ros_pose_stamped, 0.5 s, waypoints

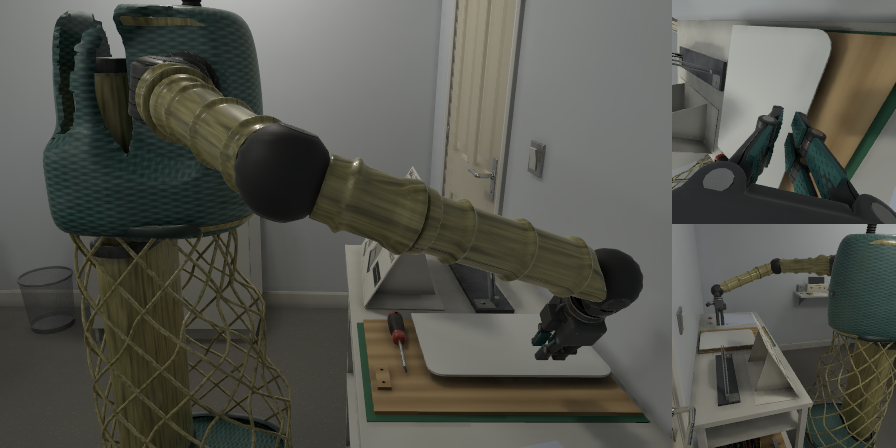R 804 -375 88, -8 58 -81, 9 -80 -59, 15. Base. Camera 514 -1236 568, -10 95 -30, 99 11 1
pose: {position: {x: 0.8044, y: -0.3752, z: 0.0883}, orientation: {x: -0.950, y: -0.056, z: 0.024, w: 0.308}}
gripper: {position: 0.0146}
base: {forward: 0.0000, left: 0.0000, turn_left: 0.000}

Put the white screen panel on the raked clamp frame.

pose: {position: {x: 0.8065, y: -0.3927, z: 0.0658}, orientation: {x: -0.938, y: -0.056, z: 0.024, w: 0.340}}
base: {forward: -0.0001, left: 0.0000, turn_left: -0.001}
